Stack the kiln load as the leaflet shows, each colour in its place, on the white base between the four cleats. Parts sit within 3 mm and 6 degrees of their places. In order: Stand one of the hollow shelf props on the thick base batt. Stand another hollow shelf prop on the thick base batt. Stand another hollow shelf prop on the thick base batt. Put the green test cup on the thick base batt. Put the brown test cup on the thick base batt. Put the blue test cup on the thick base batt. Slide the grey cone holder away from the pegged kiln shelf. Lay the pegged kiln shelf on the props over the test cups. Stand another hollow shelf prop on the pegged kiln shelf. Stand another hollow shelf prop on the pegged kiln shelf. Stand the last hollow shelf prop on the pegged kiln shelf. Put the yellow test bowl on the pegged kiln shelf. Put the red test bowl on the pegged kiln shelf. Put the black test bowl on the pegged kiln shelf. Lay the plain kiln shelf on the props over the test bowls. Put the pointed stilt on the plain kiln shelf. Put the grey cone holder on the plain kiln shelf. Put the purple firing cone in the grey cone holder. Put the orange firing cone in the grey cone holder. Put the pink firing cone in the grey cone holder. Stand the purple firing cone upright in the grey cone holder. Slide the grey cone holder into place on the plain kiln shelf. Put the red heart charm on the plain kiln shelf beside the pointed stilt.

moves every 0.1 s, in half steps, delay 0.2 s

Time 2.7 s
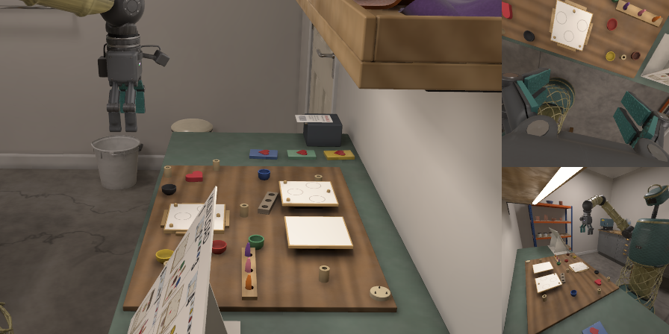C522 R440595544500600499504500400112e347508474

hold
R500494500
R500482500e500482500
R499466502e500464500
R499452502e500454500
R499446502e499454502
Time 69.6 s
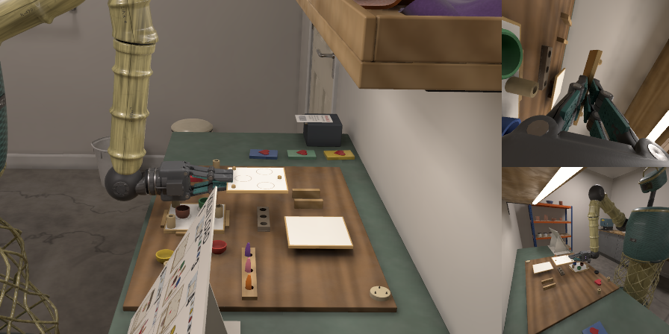C522 R486638570600498502498400500007e433519566

B449500500
R500500500500500498500 B453500500
B463500500
B478500500
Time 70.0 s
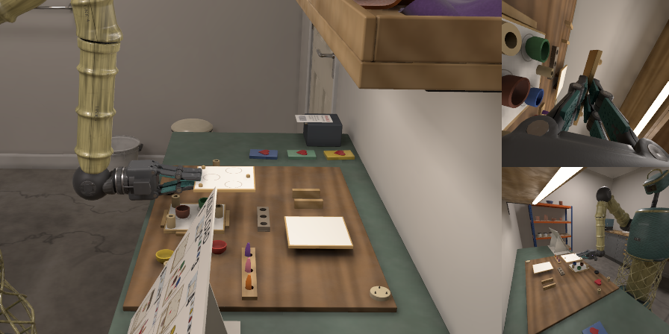C522 R465637569600497502497400500007e412519566

R504500501
hold
hold
hold
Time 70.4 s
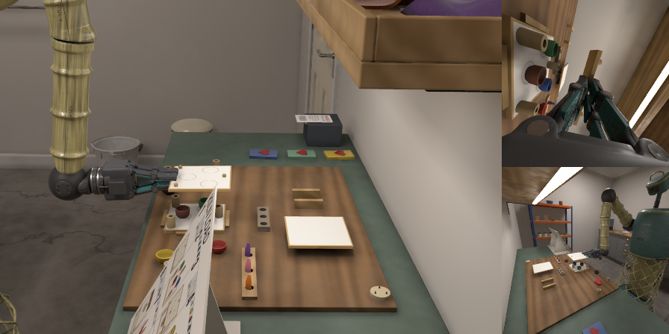C522 R457637569600497502497400500007e407519565

hold
hold
hold
R490514500
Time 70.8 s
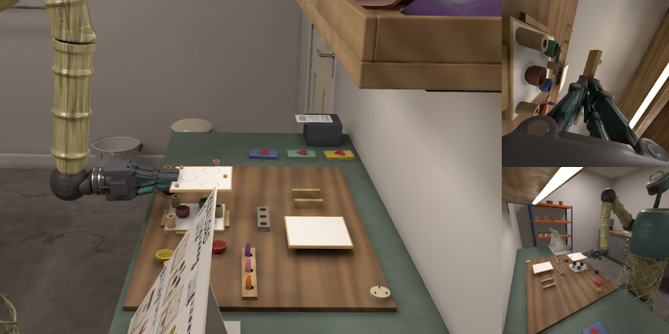C522 R457637569600497502497400500007e407519565

R482530500
R482534500
R487526499
R490516500
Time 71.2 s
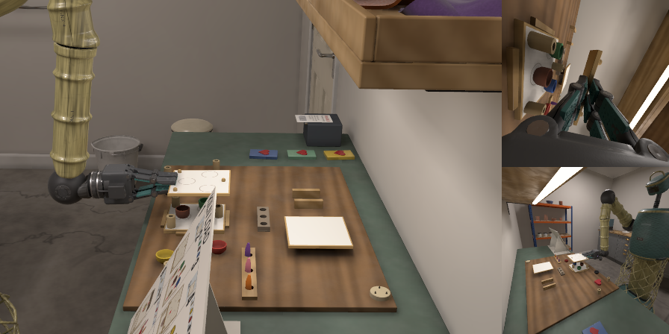C522 R455642569600497502497400500007e409524566

R492506500
R496502501
hold
R500500500
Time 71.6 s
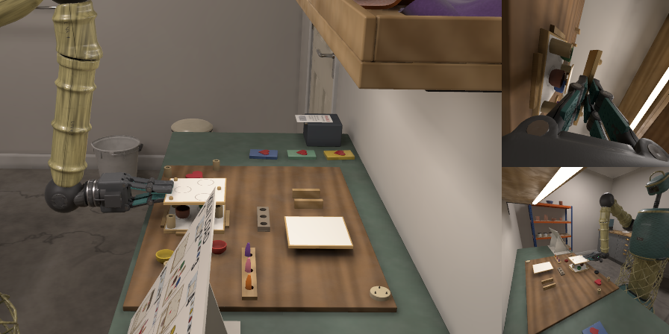C522 R453645568600497502497400500007e410527567

hold
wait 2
R499518502
R499534504502498500500
R499538504e516538496
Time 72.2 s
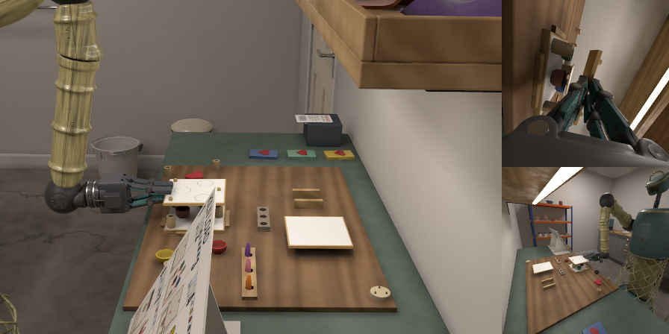C522 R453645568600497502497400500007e411528567

R500528502e512528497
R498516500e508518498
R498508500500500500510
hold
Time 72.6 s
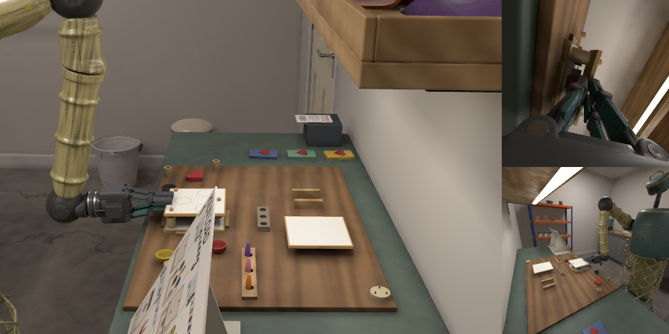C522 R453653569600497503497400499007e413535567

hold
hold
hold
hold
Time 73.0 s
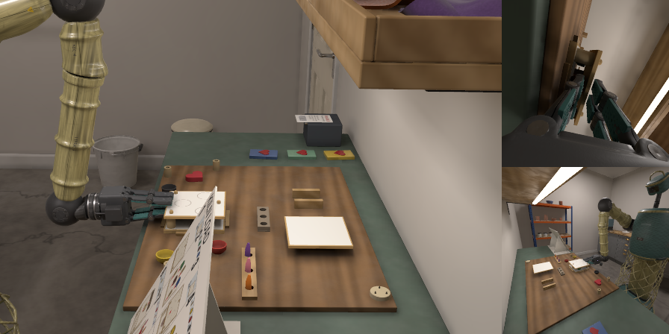C522 R453654569600497503497400499017e414536567

R480496501
R464486502500498502500
R470458513506490509500
R490432527514480517506e462396486
R499438541521470528500e450380473
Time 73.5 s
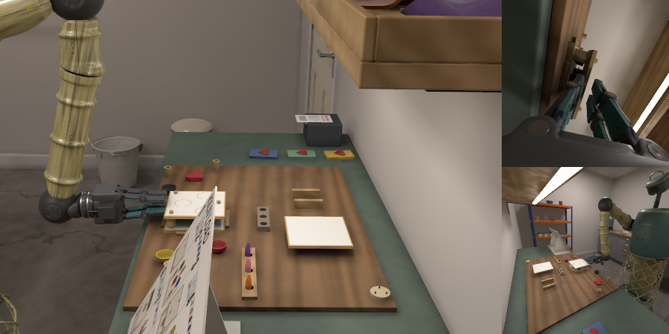C522 R448650570600500506500400497017e412531567

R500462551525462537500e449390467
R500484560525462545500e450404463
R499494566522464550500e451412458
R498500570519470553500e453424458
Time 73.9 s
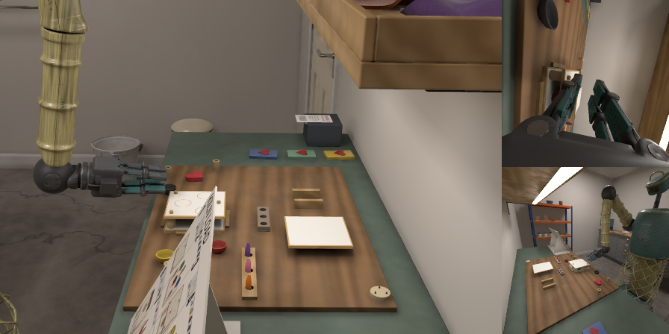C522 R448641580593522531528405484023e402508561

R499504574516478558505e455432457
R500508576510490561500
R500508578507502562500
R499506574502514561500
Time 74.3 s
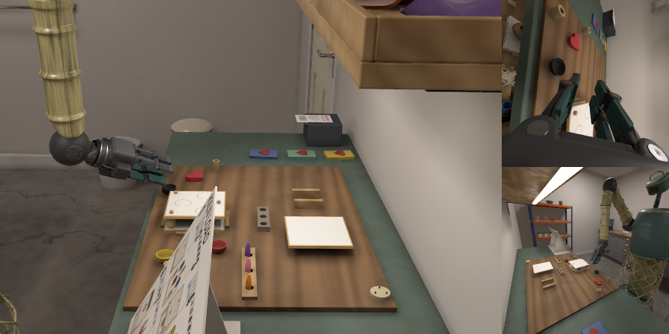C522 R448642596572551548565427480028e393494554

R498506570498524560500
R499504566493530557500
R498504560491530549500
R497502538493520530500e477488561
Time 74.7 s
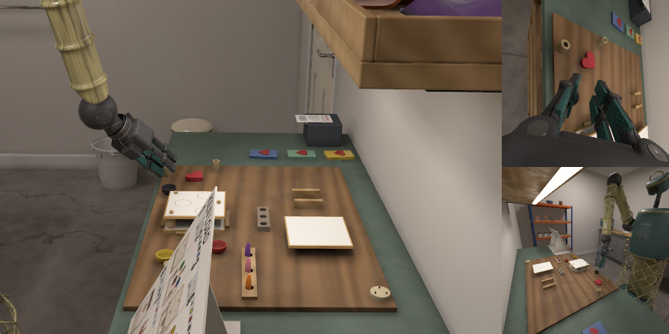C522 R447644611551578537586460468028e385486561

R497502513e483494543
R500500498500500502500e487496530
Re488498529
Re489498531
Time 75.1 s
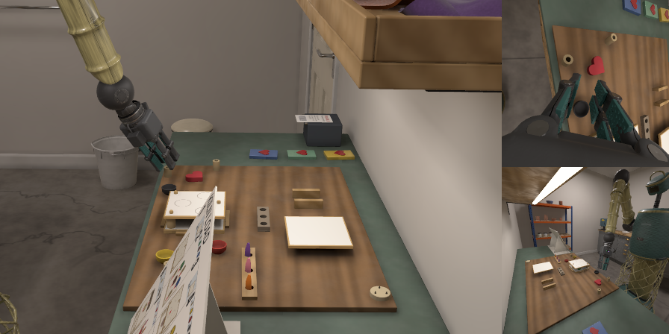C522 R447644615543585530587470461028e381484572

Re488498538
Re485498541
Re483500543
R499500504499502504504e486500536
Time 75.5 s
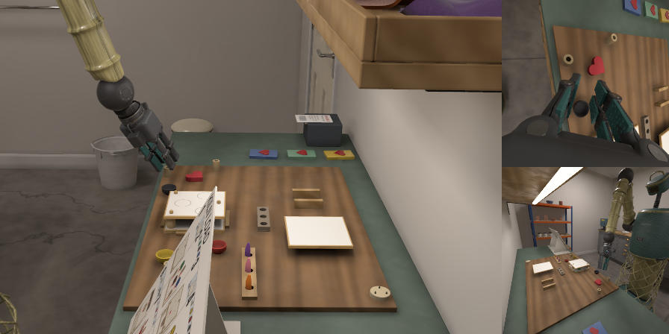C522 R447644615542585531587471461028e378484579

R500502525494516520500
R500506543488530536500
R499506549483538543500
R497506550484540545500
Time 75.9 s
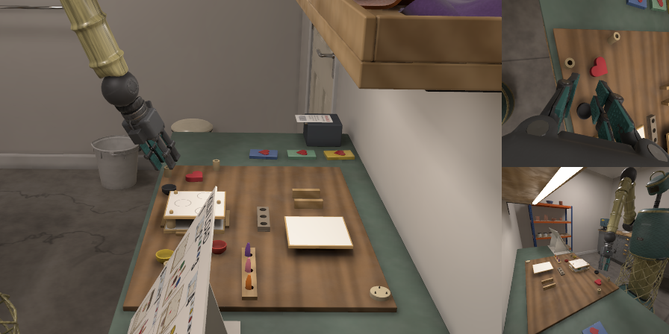C522 R447645620533592522586480452032e380485578

R496508554483540543500
R497510550484538539500
R498514533488526528500
R496516519493514516500
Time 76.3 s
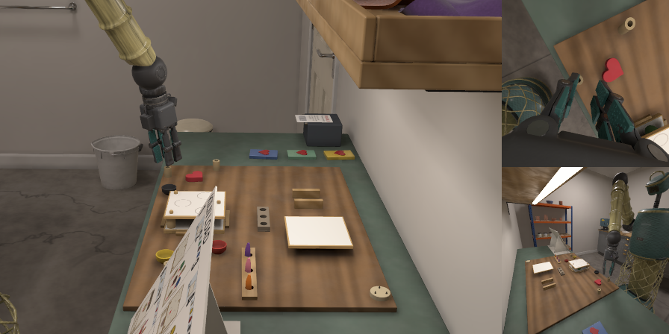C522 R446646631508600504572497430032e389494575

R496514509497506507500
R499506502
hold
R501502498500500500500
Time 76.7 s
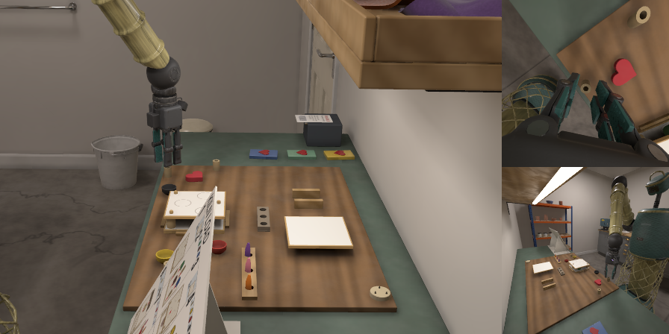C522 R446649633500600500567500425032e392499577

hold
R500500500
hold
hold
